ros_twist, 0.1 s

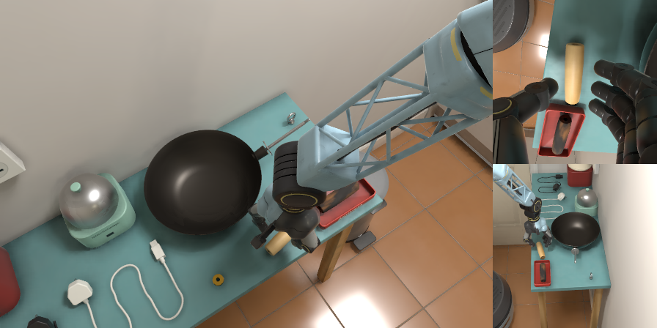R 495 209 79, 7 6 -100, 74 67 9, 44, tips 0 -35 176, 30 33 178, 0 32 178, -30 32 178. Base. Camera 189 244 894, 50 5 -86, -3 -100 -7

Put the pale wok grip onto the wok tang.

twist: {linear: {x: -0.002, y: -0.007, z: -0.108}, angular: {x: 0.00, y: 0.00, z: 0.00}}
gripper: {position: 0.044}
thumb: {thumb_x: 0.000, thumb_y: 0.000, thumb_z: 0.000}
index: {index_x: 0.000, index_y: 0.000, index_z: 0.000}
middle: {middle_x: 0.000, middle_y: 0.000, middle_z: 0.000}
ring: {ring_x: 0.000, ring_y: 0.000, ring_z: 0.000}
cmd_vel: {linear: {x: 0.000, y: 0.000}, angular: {z: 0.00}}
